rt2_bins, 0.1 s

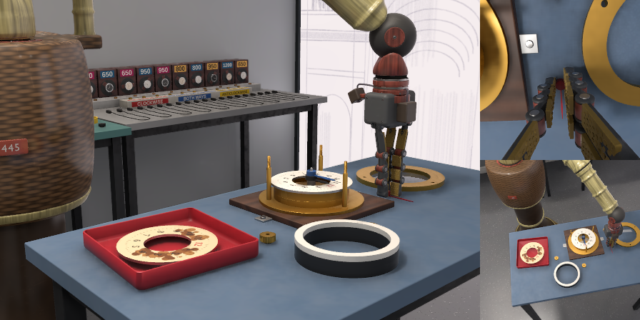R 467 647 20, 0 0 -100, -26 96 0, 11. Camera 1341 -67 334, -88 41 -23, 43 91 -1

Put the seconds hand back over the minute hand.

0 128 128 133 128 128 128 255
